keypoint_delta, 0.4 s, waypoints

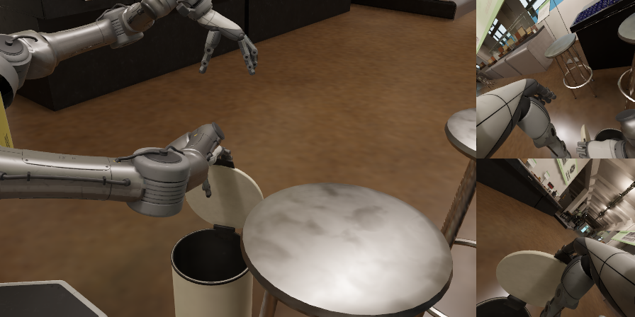R -62 726 1180, 21 95 25, 32 -31 89, 104, tips 9 -10 133, 25 113 135, 7 113 135, -12 113 132. L -23 398 1162, 0 100 0, -100 0 -9, 104, tips 9 10 133, 25 -112 135, 6 -113 135, -11 -113 131. Camera 1296, 1 49 87, 100 -1 0

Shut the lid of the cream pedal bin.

R480508429496497488499508491t500500500i500499500r500500500 L500500500500500500500500500
